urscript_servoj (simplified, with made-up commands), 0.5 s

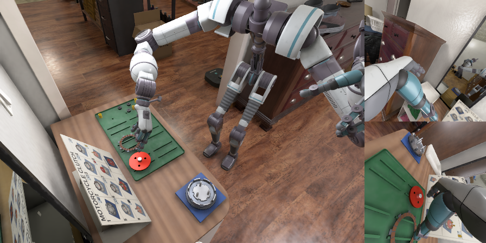R joints 76 50 -64 106 43 -47 -15, 778 -179 96, 46 -22 -86, 46 89 1, 76, tips 21 -8 153, 21 123 154, 8 54 93. L joints 47 56 24 138 52 -91 94, 598 408 557, 67 -50 -54, -64 -76 -9, 119, tips 21 13 152, 30 -130 154, 6 -130 154. Torso joints 449. Base. Camera 1135 363 899, -54 -41 -73, -64 76 5
right: servoj([1.3212, 0.8761, -1.1111, 1.8557, 0.7569, -0.8249, -0.2552])
right: rq_move(93)
right: set_thumb([0.021, -0.008, 0.153])
right: set_index([0.021, 0.123, 0.154])
right: set_middle([0.008, 0.054, 0.093])
left: servoj([0.8201, 0.9818, 0.4234, 2.4058, 0.9063, -1.5874, 1.6331])
left: rq_move(0)
left: set_thumb([0.021, 0.013, 0.152])
left: set_index([0.030, -0.130, 0.154])
left: set_middle([0.006, -0.130, 0.154])
set_torso([0.449])
set_base([0.000, 0.000, 0.0000])

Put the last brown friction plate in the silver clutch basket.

right: servoj([1.2453, 0.9474, -1.1276, 1.8189, 0.6525, -0.6670, -0.2964])
left: servoj([0.8200, 0.9826, 0.4236, 2.4056, 0.9061, -1.5883, 1.6331])
set_base([0.000, 0.000, 0.0001])
